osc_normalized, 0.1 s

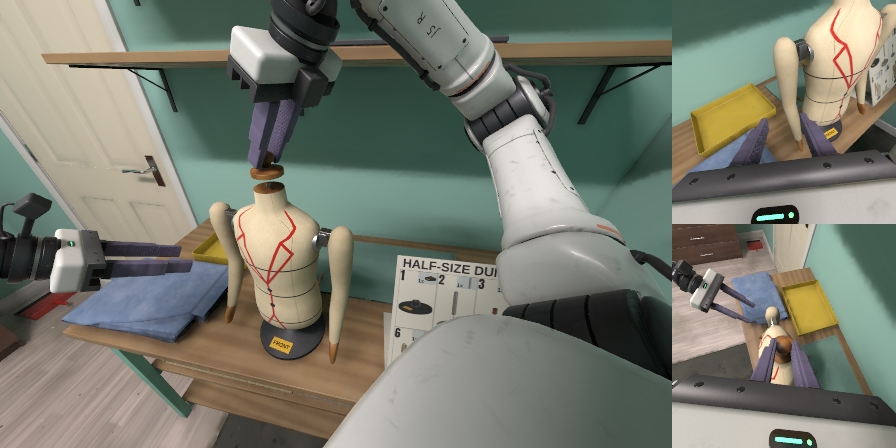R 467 -255 486, 56 5 -83, 11 -99 1, 26. L 614 -98 275, -1 -84 -55, -100 0 1, 58. Base. Head -47 33. Camera 131 -65 594, 57 -61 -55, -73 -68 0

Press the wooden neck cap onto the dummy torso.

[0.001, 0.001, -0.004, 0.000, 0.000, 0.000, 1.00, 0.000, 0.000, 0.000, 0.000, 0.000, 0.000, 0.09, 0.000, 0.000, 0.000, 0.000, 0.000]
